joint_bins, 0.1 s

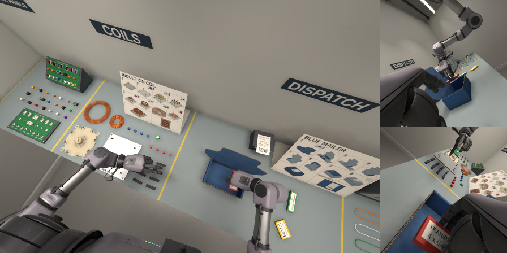R joints -19 8 119 44 -88 -79, 284 -201 978, 7 -1 -100, 10 99 0, 43, tips 14 13 124, 23 71 126, 5 71 125, -12 43 56, -28 40 51. L joints -33 43 111 113 -62 -98, 219 221 1023, 9 -55 -83, -15 82 -56, 96, tips 15 12 123, 26 -105 124, 5 -106 125, -11 -40 66, -27 -37 60. Torso joints 700. Base. Camera 214 16 1788, 35 10 -93, 28 -96 0

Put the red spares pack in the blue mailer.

130 126 116 126 136 119 75 128 128 128 128 128 128 128 128 128 128 128 128 128 128 128 128 128 128 128 128 128 255 128 128 128 128 128 128 128 128 128 128 128 128 128 128 128 128 128 128 128
